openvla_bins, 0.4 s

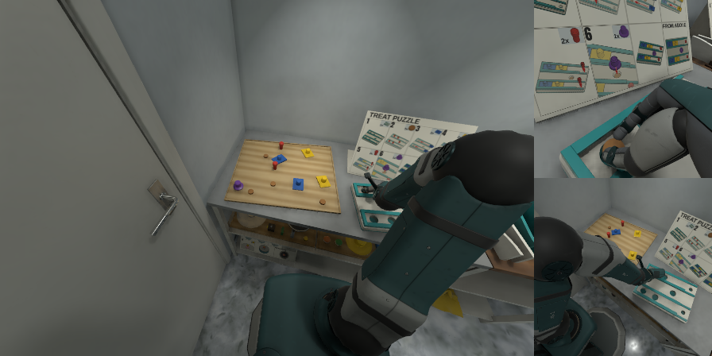R 446 48 786, -19 13 97, 94 -26 22, 4, tips 16 33 124, 16 60 125, 7 44 66. Base. Camera 678, 0 -65 -76

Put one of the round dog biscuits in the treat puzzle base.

127 129 130 128 127 128 0 128 128 128 128 128 128 128 128 128 128 128 128
